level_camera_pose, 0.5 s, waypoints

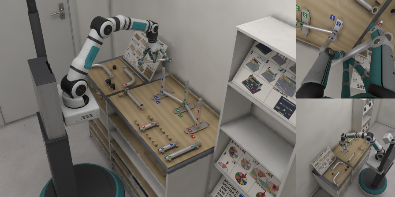R 50 1206 2021, 8 99 8, -9 -8 99, 12, tips 0 -16 146, 90 -30 145, 6 11 145, -7 11 145, -88 -29 145. Base. Camera 1488, 0 60 80, 100 -1 0
R512802755508599508491492599012t500500500i500500500m500500500r500500500l500500500 B500500500

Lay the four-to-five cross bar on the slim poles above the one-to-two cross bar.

R530781741510599508540488591012t500531477i499501501m490474480r510477483l499500500
